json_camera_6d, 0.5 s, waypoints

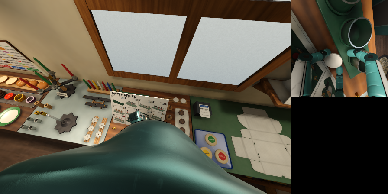R -13 282 778, -6 77 63, -86 28 -42, 53, tips 0 -36 152, 28 16 151, -32 19 152. Base. Camera 838, 0 -51 -86
{"arm": {"position": [-0.013, 0.282, 0.778], "rotation": [0.504, 0.571, -0.648, -0.861, 0.279, -0.424], "gripper": 0.053, "thumb": [0.000, -0.036, 0.152], "index": [0.028, 0.016, 0.151], "middle": [-0.032, 0.019, 0.152]}, "base": [0.000, 0.000, 0.000]}

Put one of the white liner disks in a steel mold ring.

{"arm": {"position": [-0.013, 0.267, 0.752], "rotation": [0.497, 0.570, -0.654, -0.865, 0.270, -0.422], "gripper": 0.034, "thumb": [0.000, -0.026, 0.149], "index": [0.023, 0.013, 0.150], "middle": [-0.021, 0.012, 0.149]}, "base": [0.000, 0.000, 0.000]}
